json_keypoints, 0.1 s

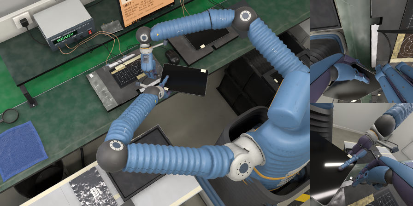R 668 236 92, -17 -24 -96, -73 68 -4, 0, tips 17 32 144, 17 53 143, 6 35 73, -9 36 58. L 612 197 89, 57 -79 -22, 35 -1 94, 2, tips 13 -36 145, 24 -52 141, 11 -53 145, -10 -59 140. Camera -50 768 1678, 33 -25 -91, -54 -84 4
{"right": {"points": [688.5, 264.2, 206.3, 675.1, 228.9, 92.0, 660.4, 242.5, 91.2], "thumb": [16.9, 31.7, 144.3], "index": [16.7, 53.0, 143.0], "middle": [6.3, 35.1, 73.2], "ring": [-8.8, 36.2, 57.8]}, "left": {"points": [543.9, 292.0, 115.5, 615.7, 196.6, 99.1, 608.1, 196.9, 78.6], "thumb": [13.1, -35.6, 145.4], "index": [23.8, -51.7, 140.8], "middle": [10.7, -53.2, 145.4], "ring": [-9.7, -59.2, 140.5]}}

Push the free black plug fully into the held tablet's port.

{"right": {"points": [690.7, 259.1, 205.3, 673.2, 225.5, 91.0, 659.8, 240.3, 90.5], "thumb": [21.9, 70.5, 136.3], "index": [21.2, 18.0, 122.6], "middle": [6.9, 35.1, 70.0], "ring": [-8.8, 36.3, 57.8]}, "left": {"points": [543.5, 291.7, 115.5, 614.9, 196.2, 98.6, 607.8, 196.2, 79.9], "thumb": [23.0, -78.5, 134.0], "index": [21.2, -41.1, 135.8], "middle": [4.1, -29.3, 130.3], "ring": [-9.5, -42.5, 133.2]}}
